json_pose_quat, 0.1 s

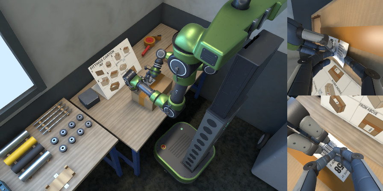R 457 66 136, 31 36 -88, 76 -65 0, 0, tips 0 -6 145, 12 3 146, -12 2 145. L 453 116 155, 13 -78 -61, -9 61 -79, 33, tips 0 31 145, 12 -19 147, -12 -19 147. Base. Camera -245 797 1368, 41 -41 -82, -70 -71 1
{"right": {"position": [0.457, 0.066, 0.136], "rotation": [0.100, -0.881, -0.405, -0.222], "gripper": 0.000, "thumb": [0.000, -0.006, 0.145], "index": [0.012, 0.003, 0.146], "middle": [-0.012, 0.002, 0.145]}, "left": {"position": [0.453, 0.116, 0.155], "rotation": [0.038, -0.071, 0.895, -0.438], "gripper": 0.033, "thumb": [0.000, 0.031, 0.145], "index": [0.012, -0.019, 0.147], "middle": [-0.012, -0.019, 0.147]}, "base": [0.000, 0.000, 0.000]}

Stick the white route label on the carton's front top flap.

{"right": {"position": [0.455, 0.066, 0.129], "rotation": [0.101, -0.882, -0.404, -0.220], "thumb": [0.000, -0.004, 0.144], "index": [0.012, 0.002, 0.146], "middle": [-0.012, 0.002, 0.146]}, "left": {"position": [0.453, 0.123, 0.154], "rotation": [0.037, -0.071, 0.896, -0.437], "gripper": 0.029, "thumb": [0.000, 0.026, 0.145], "index": [0.012, -0.019, 0.146]}}
